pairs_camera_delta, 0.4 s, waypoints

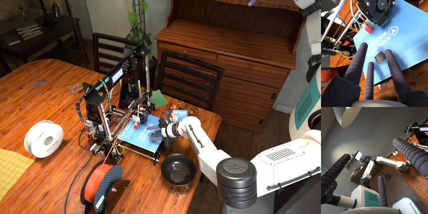R 337 -473 845, -58 62 -53, -81 -42 41, 116. L -44 136 1118, -74 18 65, 62 -17 76, 51. Camera 1003, 0 -71 -70

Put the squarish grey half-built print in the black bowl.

R: position x=+0 y=+0 z=+0 rotation rx=+0.0 ry=+0.0 rz=+0.0 | L: position x=-5 y=+7 z=+10 rotation rx=+0.0 ry=+0.0 rz=+0.0
